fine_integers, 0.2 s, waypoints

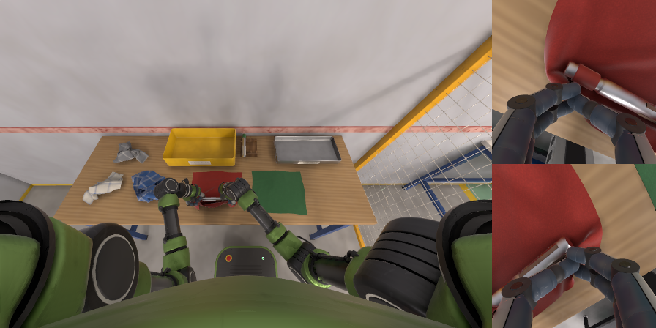R 398 85 45, -1 -2 -100, -56 -83 2, 0, tips 0 -3 141, 12 1 143, -12 5 144. L 390 258 44, -1 1 -100, 40 -91 -2, 0, tips 0 2 140, 12 -1 143, -12 -6 144. Base. Head 0 58. Camera 101 1 882, 53 0 -85, 0 -100 0
39799,8465,4517,29858,-9071,-22,0,0,-286,14057,1152,61,14278,-1151,527,14388,39022,25770,4396,-30592,-6462,93,0,0,176,13995,1152,-139,14270,-1151,-564,14411,0,0,0,-8,10136

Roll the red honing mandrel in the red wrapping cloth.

40595,8516,4556,29858,-9075,-10,0,0,1582,12855,1151,-1307,13470,-1151,-1237,13535,40018,25820,4526,-30595,-6471,94,0,0,-1573,12902,1151,1159,13529,-1151,1193,13556,4,1,0,-15,10134
